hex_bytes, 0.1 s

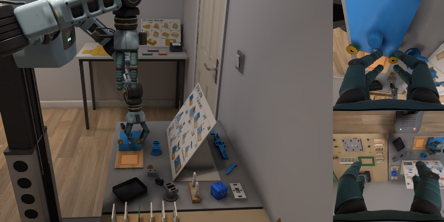R -102 280 804, 0 100 0, -7 0 100, 112, tips 19 -66 131, 19 66 131, -19 66 131, -19 -66 131. L -118 703 1176, 6 98 -19, 94 0 33, 23, tips 19 20 131, 19 -20 131, -19 -19 131, -19 19 131. Base. Camera 1572, 1 43 90, 100 -2 0

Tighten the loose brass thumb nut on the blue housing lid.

7FF80C7FD80080080000080080080080080080080080080080080080077A81C8157FA8077E7CB5800800800800800800800800800800800800800800800
